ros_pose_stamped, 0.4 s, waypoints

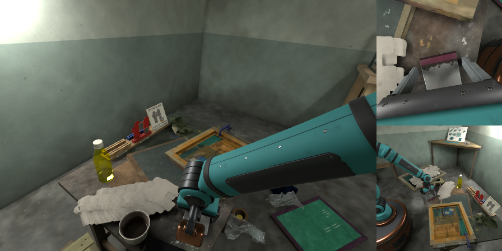R 599 22 22, 14 -26 -96, -88 -47 0, 100. Camera 395 325 569, 57 -64 -52, -72 -69 6
pose: {position: {x: 0.5994, y: 0.0222, z: 0.0217}, orientation: {x: 0.849, y: -0.507, z: 0.127, w: 0.077}}
gripper: {position: 0.0995}

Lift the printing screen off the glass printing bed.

pose: {position: {x: 0.5877, y: -0.0671, z: 0.0591}, orientation: {x: 0.770, y: -0.627, z: 0.091, w: 0.069}}
gripper: {position: 0.0585}
